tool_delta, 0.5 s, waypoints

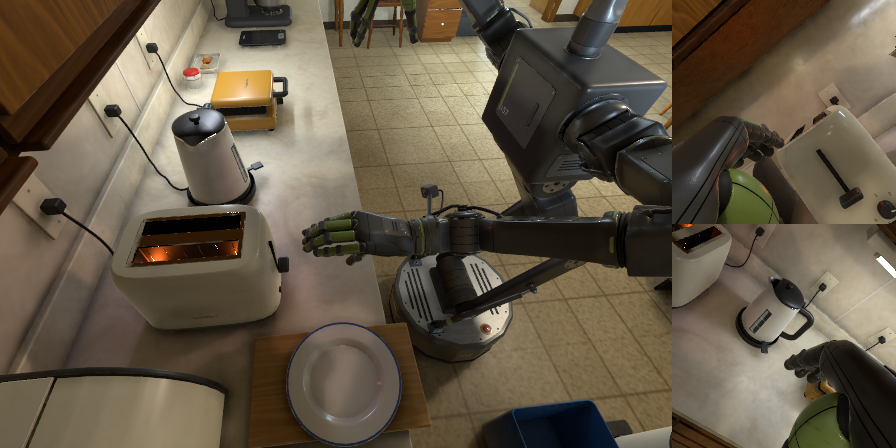R 102 263 714, 0 100 0, -99 0 -10, 96, tips 15 -12 123, 21 106 124, 4 106 125, -13 107 122, -28 104 102. L -5 466 335, -74 67 -3, 67 74 3, 96, tips 15 8 124, 21 -103 125, 4 -102 125, -12 -103 122, -27 -99 105. Camera 636, 0 77 64, 100 -1 0

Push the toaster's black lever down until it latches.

R500500500500500500500 L477495451500508506501t500504499i500497499m500496499r500496500l499494497
